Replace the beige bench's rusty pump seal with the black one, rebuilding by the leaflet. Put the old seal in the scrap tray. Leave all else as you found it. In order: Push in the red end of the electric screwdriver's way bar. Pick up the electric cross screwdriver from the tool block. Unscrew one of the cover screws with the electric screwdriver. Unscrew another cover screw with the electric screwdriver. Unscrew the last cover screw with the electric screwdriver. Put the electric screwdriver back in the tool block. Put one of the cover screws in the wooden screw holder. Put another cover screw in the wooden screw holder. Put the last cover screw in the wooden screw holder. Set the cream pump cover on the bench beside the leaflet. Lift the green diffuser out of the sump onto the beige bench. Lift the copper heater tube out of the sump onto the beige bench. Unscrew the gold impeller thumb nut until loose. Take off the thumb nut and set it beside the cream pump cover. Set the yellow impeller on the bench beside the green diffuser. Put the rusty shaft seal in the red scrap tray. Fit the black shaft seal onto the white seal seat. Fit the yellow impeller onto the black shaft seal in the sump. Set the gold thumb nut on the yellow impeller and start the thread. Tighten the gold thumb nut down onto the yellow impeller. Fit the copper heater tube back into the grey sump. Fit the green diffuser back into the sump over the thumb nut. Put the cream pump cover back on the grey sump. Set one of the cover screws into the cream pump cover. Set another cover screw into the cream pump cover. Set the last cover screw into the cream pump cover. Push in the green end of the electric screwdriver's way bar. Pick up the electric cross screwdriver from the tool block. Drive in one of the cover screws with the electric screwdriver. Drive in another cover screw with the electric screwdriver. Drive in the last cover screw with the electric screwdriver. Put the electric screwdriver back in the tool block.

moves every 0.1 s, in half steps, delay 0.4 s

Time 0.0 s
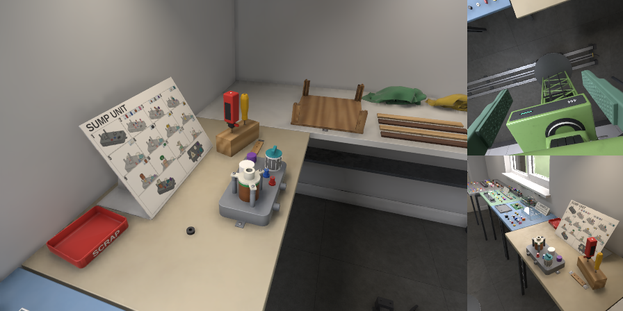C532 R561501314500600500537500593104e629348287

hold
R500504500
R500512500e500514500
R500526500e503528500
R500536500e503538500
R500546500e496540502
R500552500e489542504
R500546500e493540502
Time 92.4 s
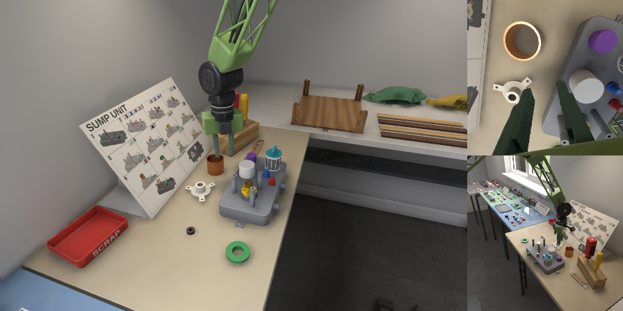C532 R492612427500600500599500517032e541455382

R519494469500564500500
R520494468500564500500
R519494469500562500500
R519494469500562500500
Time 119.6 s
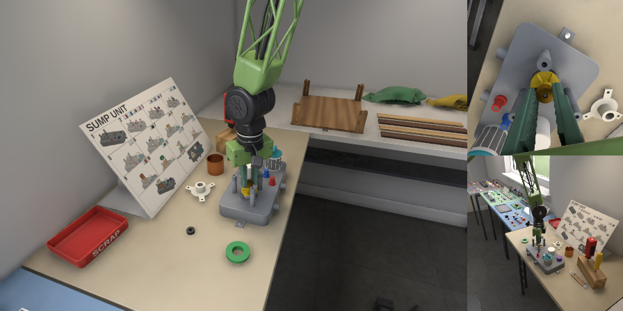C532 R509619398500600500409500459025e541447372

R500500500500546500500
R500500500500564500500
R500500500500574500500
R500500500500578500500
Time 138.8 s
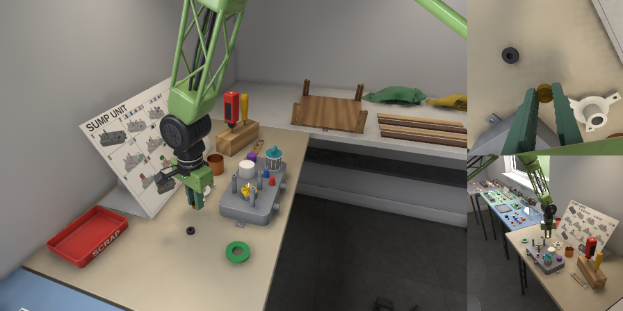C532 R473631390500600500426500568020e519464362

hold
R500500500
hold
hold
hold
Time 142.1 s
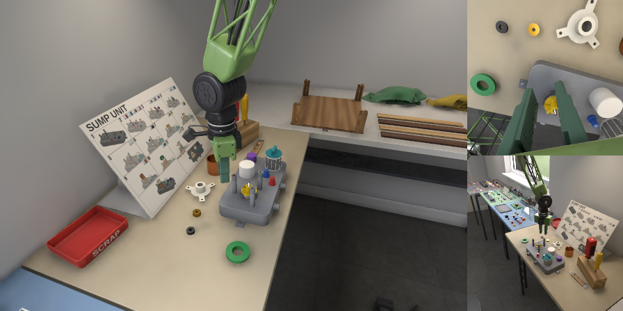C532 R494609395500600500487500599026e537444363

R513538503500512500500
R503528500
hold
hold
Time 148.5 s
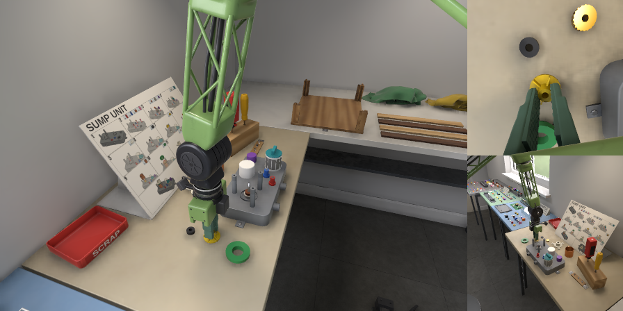C532 R485636370500600500533500594017e516462354

hold
R500480500
R502456501
R508438509
R515430519500500500505
R530432533
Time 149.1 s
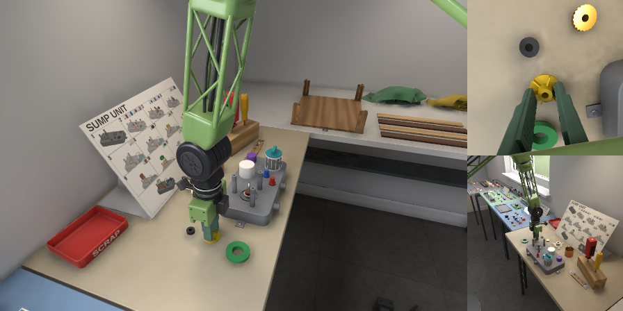C532 R485636370500600500533500594026e516462354

R544438547
R555452560
R558462568
R560472569
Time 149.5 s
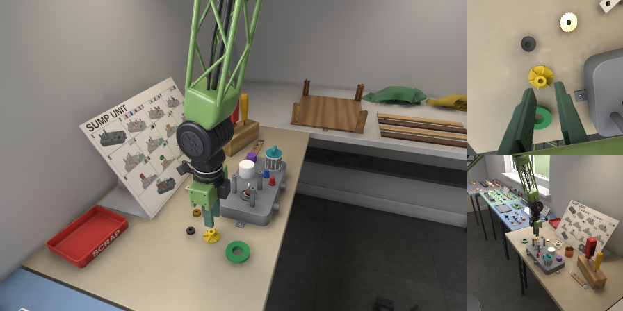C532 R486623372500600500533500594030e523452353

R560484567
R548512555
R533542539
R517552521
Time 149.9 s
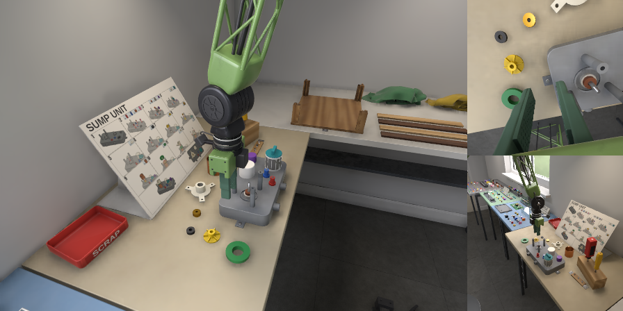C532 R498612385500600500533501594031e537442359

R507544508
R502524501
hold
hold
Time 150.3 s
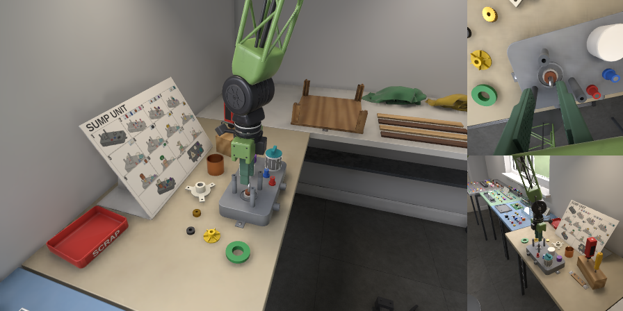C532 R508614397500600499533501594031e543444369

hold
hold
hold
hold
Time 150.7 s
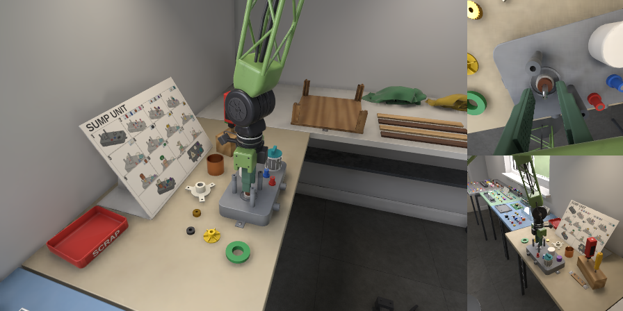C532 R509620398500600500533500594031e540448373

R500514500
R501526498
R500528497
R500520500
R500510500
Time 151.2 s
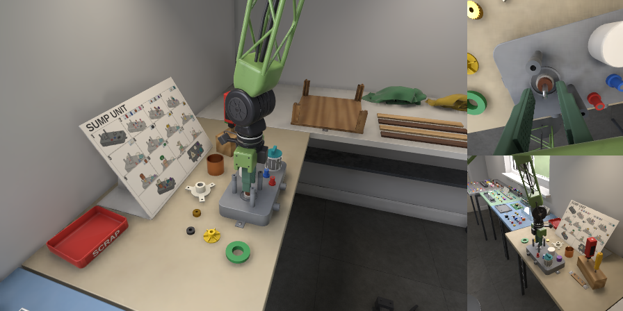C532 R509620398500600500533500594031e540448373

R500504500
hold
R500500500500500500481
hold
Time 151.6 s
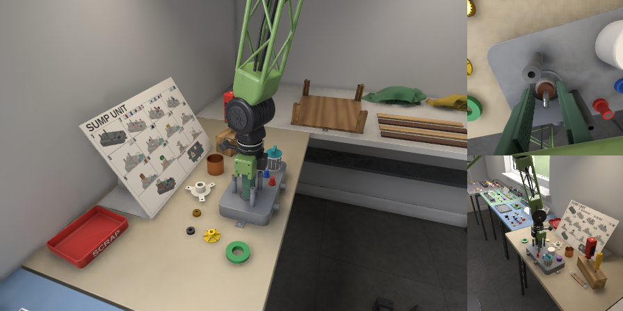C532 R509625398500600500533500594031e538452375

hold
hold
hold
hold
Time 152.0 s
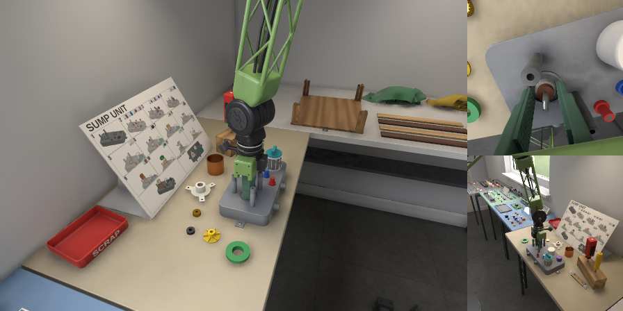C532 R509626398500600500533500594029e537453375

hold
hold
R500480500
R500460500
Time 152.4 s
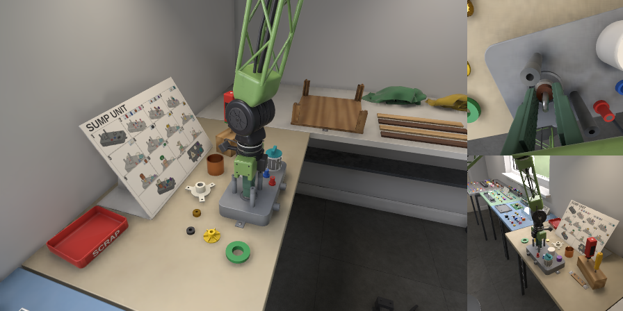C532 R509626398500600500533500594021e537453375

R498444499
R491442498
R465448490
R432460483
R411472481
R405478479
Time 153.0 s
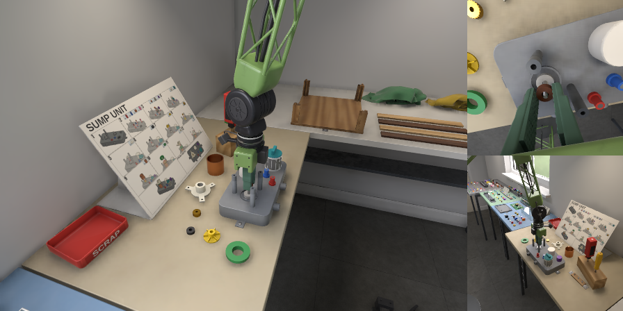C532 R509618398500600500533500594021e541447372

R402482477
R399484477
R400482478
R403480478
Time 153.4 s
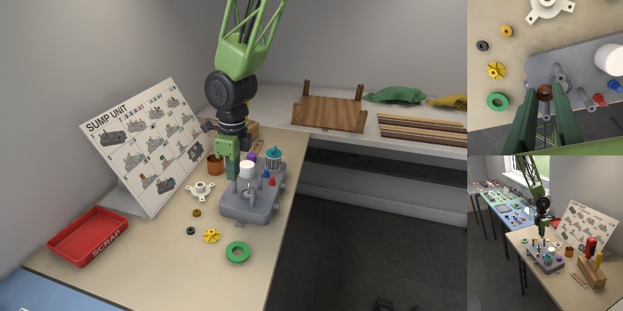C532 R496609395500600500533500594021e539443363

R402482477
R400484478
R402484480
R402480477
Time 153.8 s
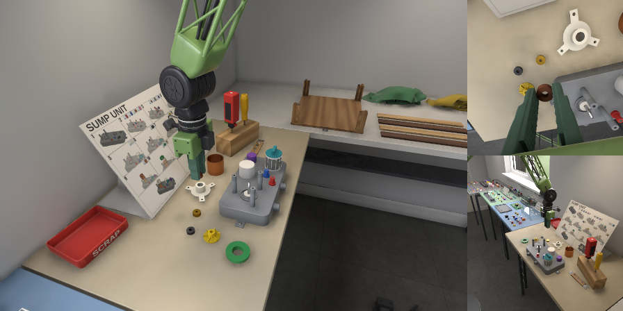C532 R474604390500600500533500594021e530446356

R402482477
R402482477
R402482480
R403484478
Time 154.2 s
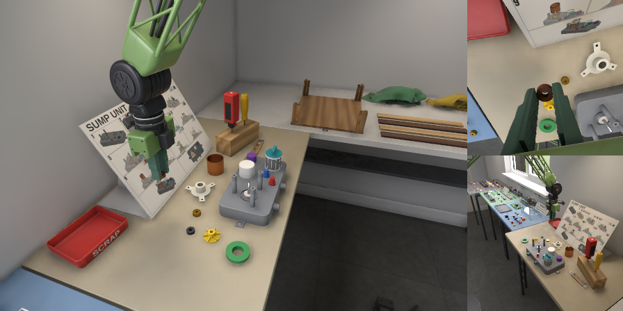C532 R452600385501600500533500594021e522452349

R403496478
R406510478502500501500
R425534485
R450556489
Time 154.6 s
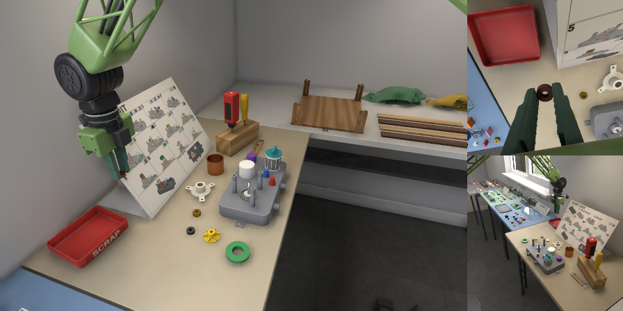C532 R430596380500600500533500594021e512460344

R474568495
R488574499
R497576500
R500576500
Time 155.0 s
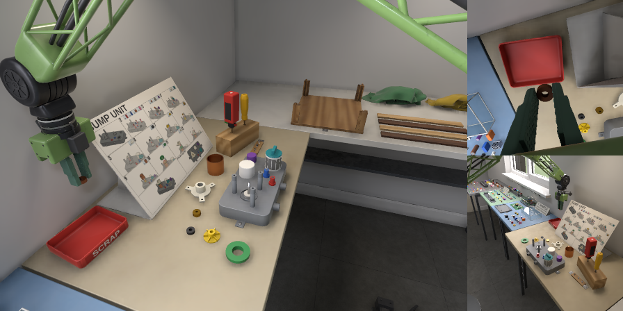C532 R410598375501600500533500594021e502473341

R501566498
R500548500
R502526501
hold
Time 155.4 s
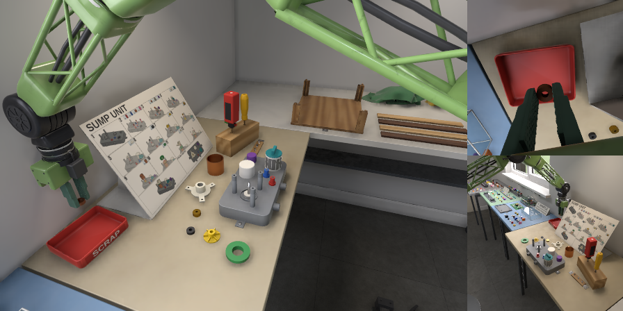C532 R407614374500600500533500594021e496485342

hold
hold
hold
hold
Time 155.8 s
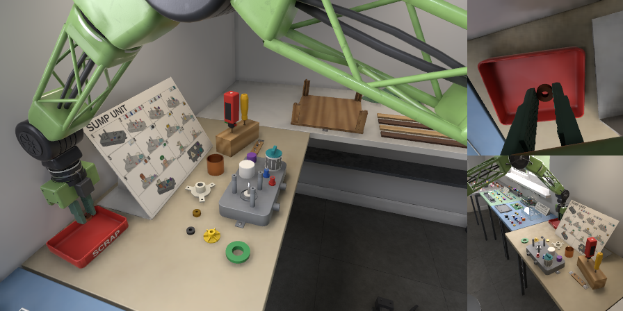C532 R407626374500600500533500594021e493492343

hold
R498516499
R498532499
R500544500
R503544500
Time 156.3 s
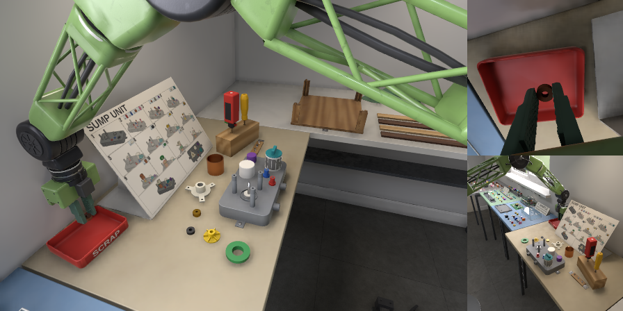C532 R407625374500600500533500594021e493491343

R500534500
R500522500
R500510500
hold
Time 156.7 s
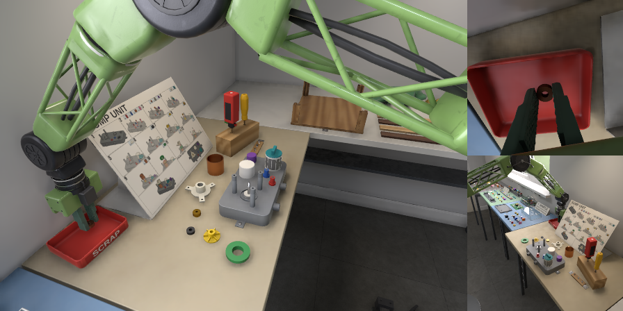C532 R407633374500600500533500594021e491495343

hold
hold
R500500500500500500510
hold
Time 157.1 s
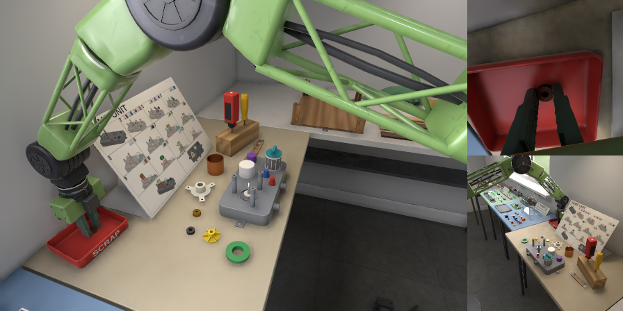C532 R407637374500600500533500594021e490499344

hold
hold
hold
hold
R500478500
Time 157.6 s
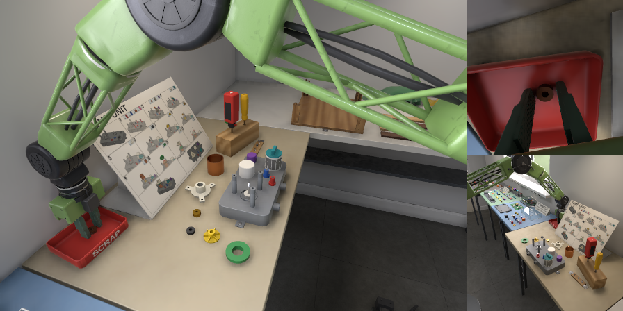C532 R407637374500600500533500594031e490499344

R500452500
R501428498
R500420500
R500416500
R502414501
R507414501
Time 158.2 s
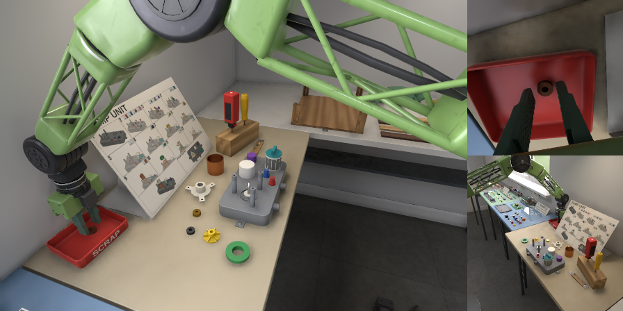C532 R407632374500600500533500594031e491496343

R518420499
R548444500
R576474500
R588508500
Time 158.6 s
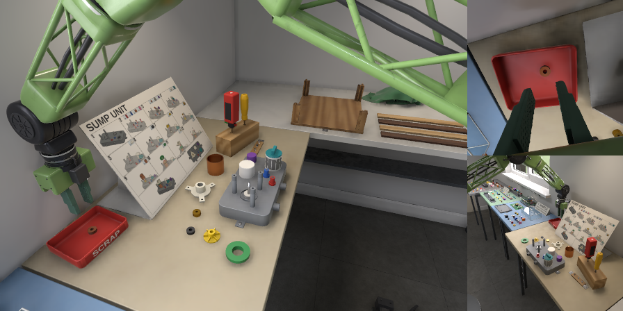C532 R407613374500600500533500594031e496484341

R591534500
R591548500
R594548500
R591546500
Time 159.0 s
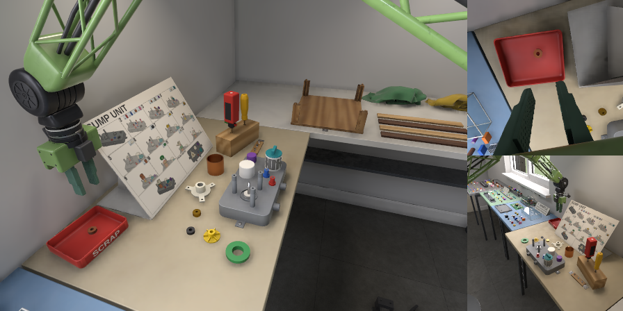C532 R417601374500600500533500594031e504469341

R591546500
R591548500
R593548501
R591548500
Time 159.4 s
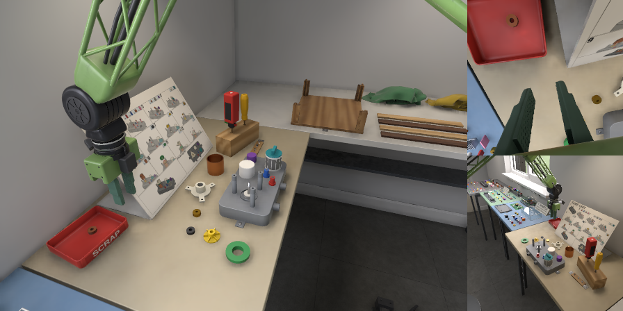C532 R438610374500600500533500594031e511462343

R582548498
R553548500
R523544500
R507528498
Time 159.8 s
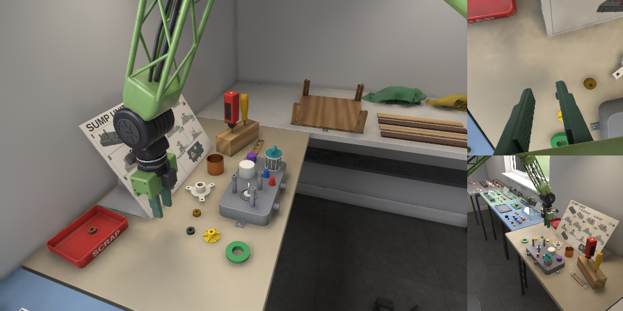C532 R458621374500600500533500594031e514459348

hold
hold
hold
hold
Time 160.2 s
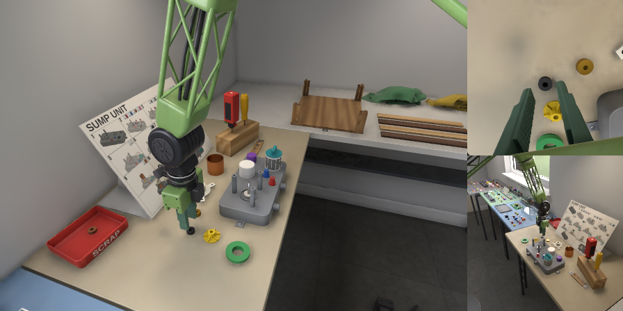C532 R471631374500600500533500594031e514463352

hold
hold
R499512502
R500524500
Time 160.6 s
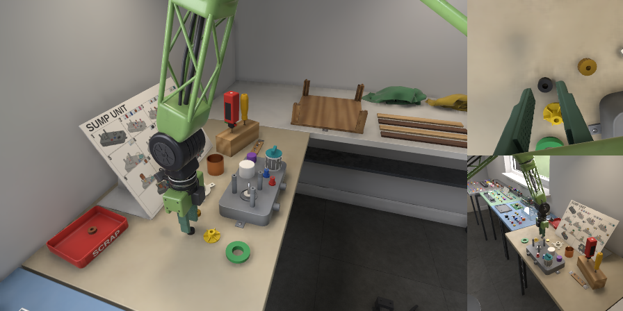C532 R471632374500600500533500594031e514463353

R500528500
R500522500
R500512500
hold
hold
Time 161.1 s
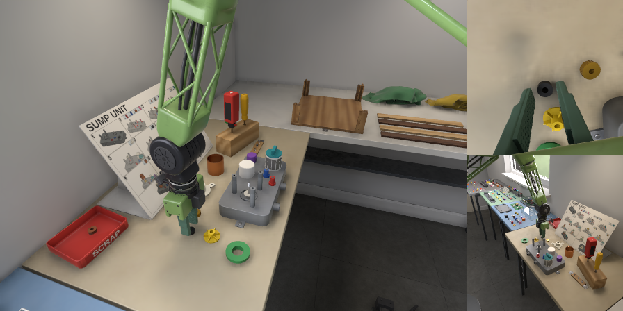C532 R471635374500600500533500594031e512465353

R500500500500500500481
hold
hold
hold
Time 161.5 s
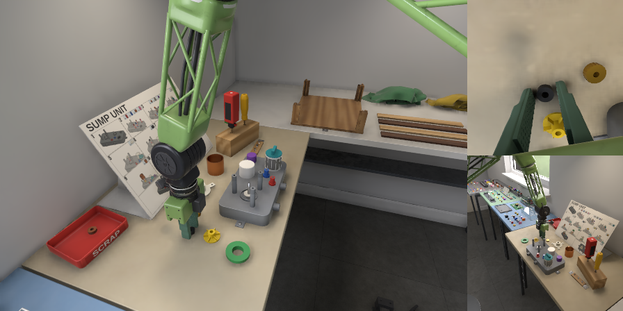C532 R471638374500600500533500594031e511468354

hold
hold
hold
hold
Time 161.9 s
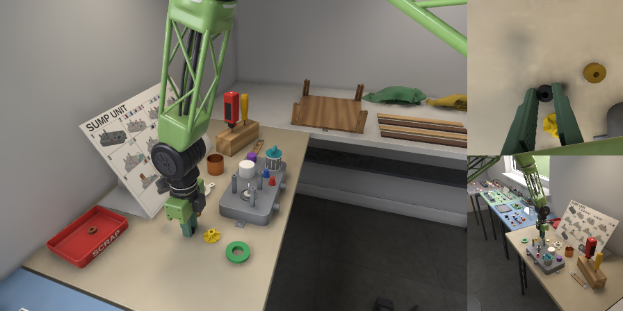C532 R471638374500600500533500594021e511468354

R500476500
R503452502
R515432509
R529428518
R548430530
R568440540
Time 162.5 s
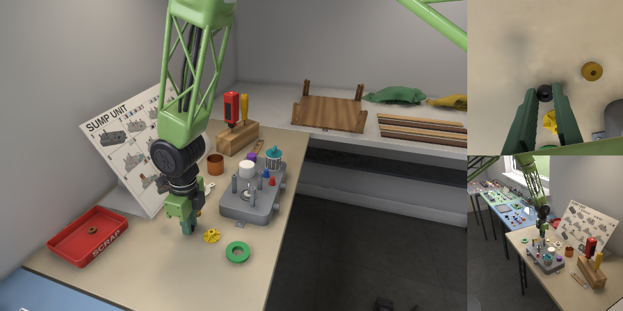C532 R471634374500600500533500594020e512466353

R577454547
R582460551
R582462551
R582466551
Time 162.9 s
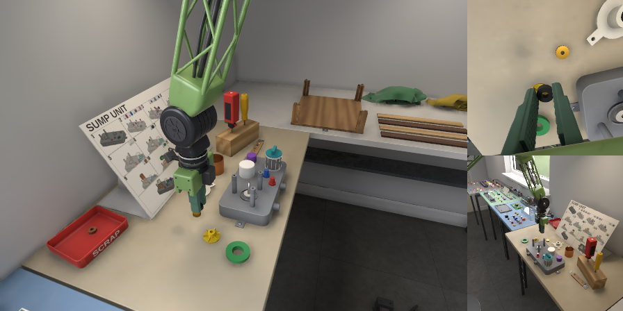C532 R479619379500600500533500594020e522453353

R577482547
R567500542
R542524525
R515538509
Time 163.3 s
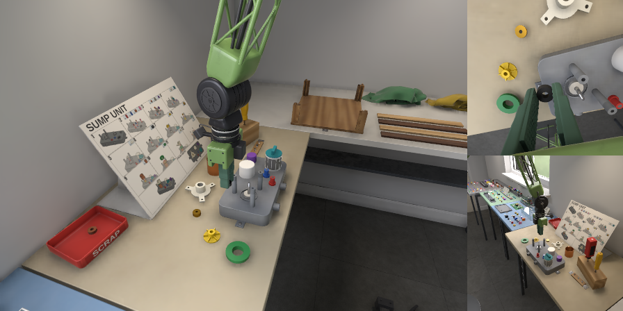C532 R497610390500600500533500594020e537443361

R502528501
R500508500
hold
hold
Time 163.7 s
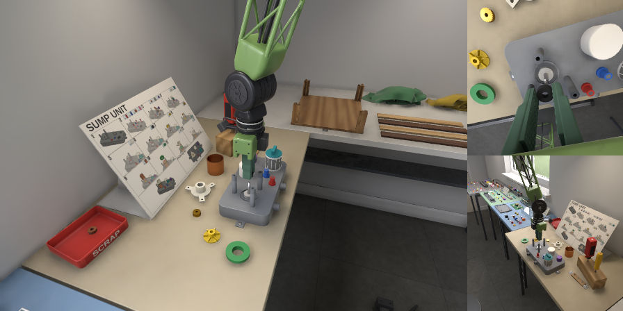C532 R509612398500600500533500594020e545441368

hold
hold
hold
R500508500
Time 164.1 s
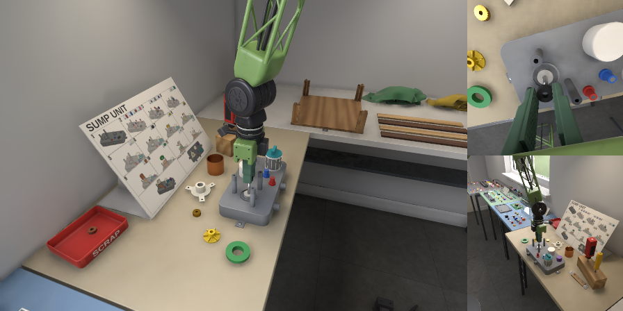C532 R509614398500600500533500594020e543444370

R500516500
R499520502
R500518500
R500516500
R500520500
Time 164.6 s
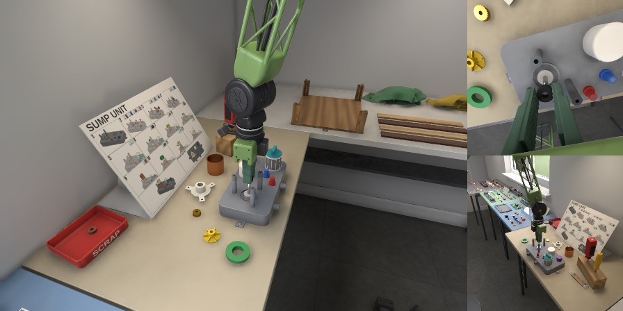C532 R509614398500600500533500594020e543444370

R500526500
R500530500
R500526500
R500518500
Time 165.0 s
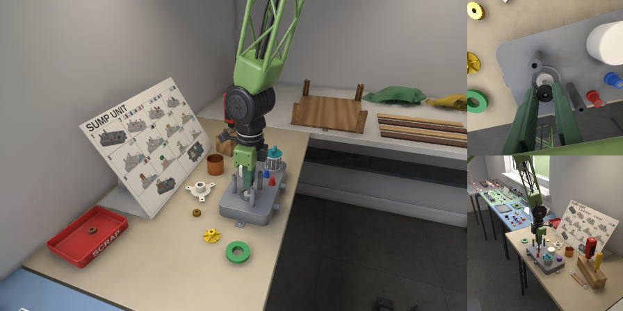C532 R509619398500600500533500594020e541447372

R500510500
hold
hold
R500500500500500500510
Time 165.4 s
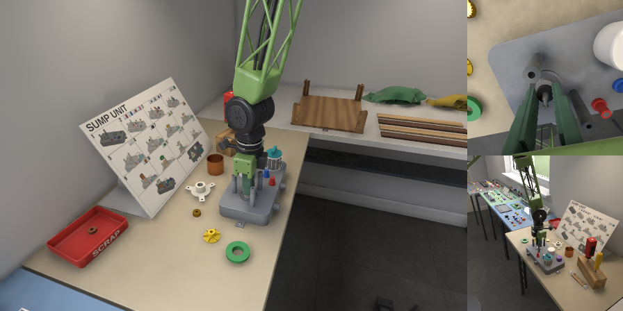C532 R509625398500600500533500594020e538452374

hold
hold
hold
hold
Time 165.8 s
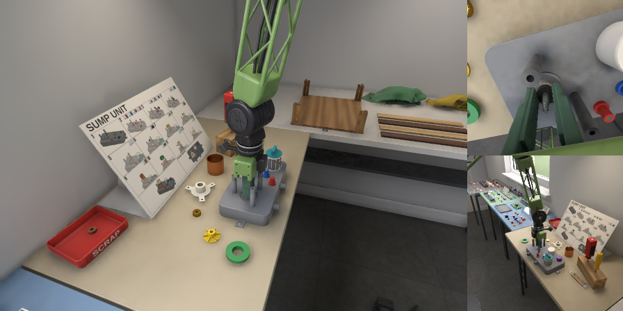C532 R509626398500600500533500594020e537453375

hold
R500480500
R498456499
R496436492
R485432483
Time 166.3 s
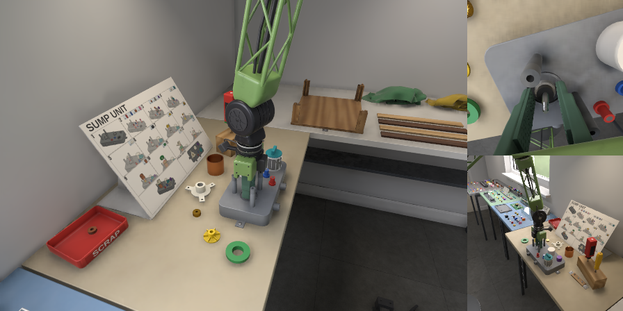C532 R509626398500600500533500594030e537453375

R467448464
R452472445500500500495
R442502435
R442522432
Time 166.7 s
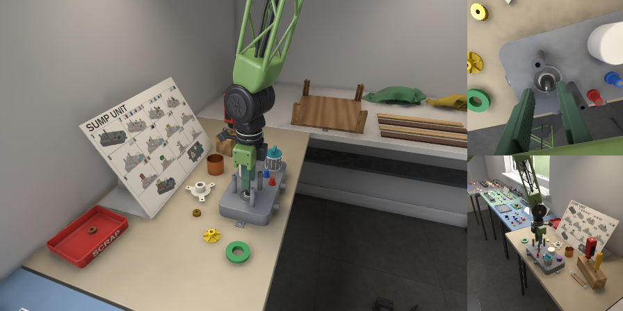C532 R508615397500600500533500594030e541446371

R440536433
R442542435
R454552449
R467560464
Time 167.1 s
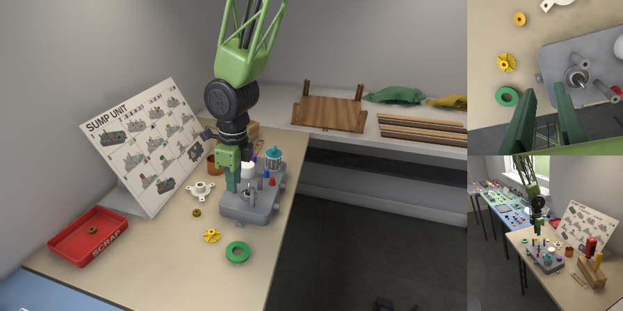C532 R498611384500600500533500594025e538442360

R483556479
R493544492
R500524500
hold
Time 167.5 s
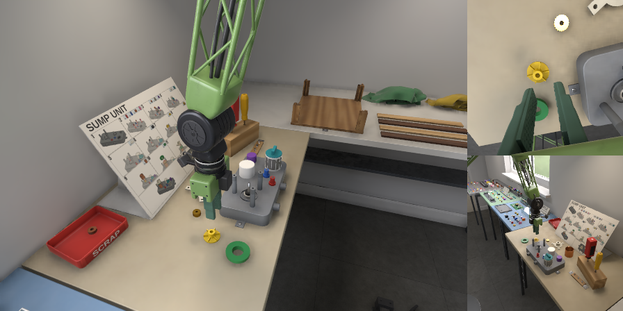C532 R486622372500600500533499594025e525449352

hold
hold
hold
R500500500
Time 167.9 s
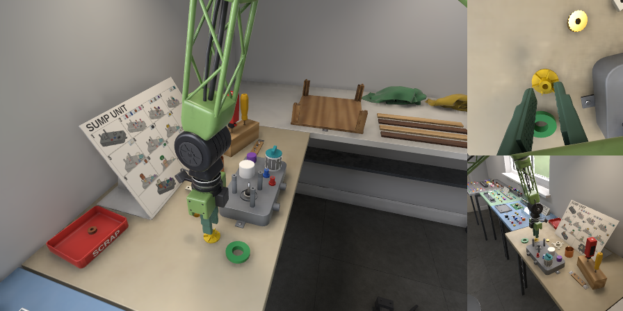C532 R485630370500600500533500594025e518457352

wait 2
R500514500
R500526500
R500528500
R500520500
hold
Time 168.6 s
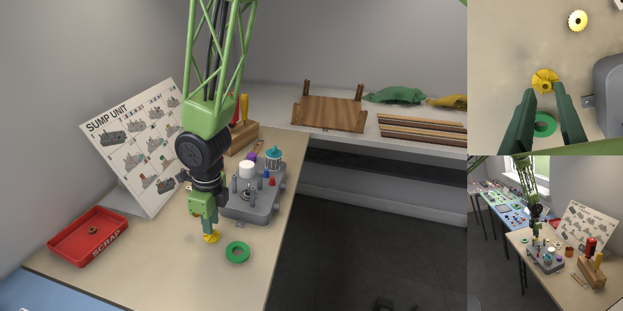C532 R485630370500600500533500594025e519457352

R500504500
R500500500500500500483
hold
hold
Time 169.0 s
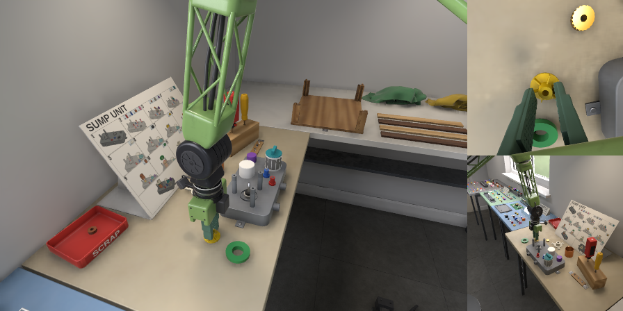C532 R485635370500600500533500594025e516461354

hold
hold
hold
hold
